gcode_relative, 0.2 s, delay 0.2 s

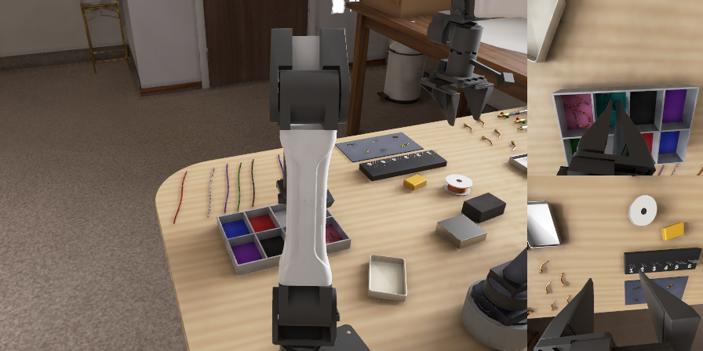R 397 -296 117, -4 5 -100, -4 100 6, 75. L 272 186 23, -19 9 -98, 33 94 2, 9. Camera -296 510 564, 78 -34 -52, -41 -91 -1

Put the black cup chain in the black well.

T2 G91 G1 X15.9 Y-2.3 Z17.6 A-1.2 B-2.0 C-1.6 S18.0
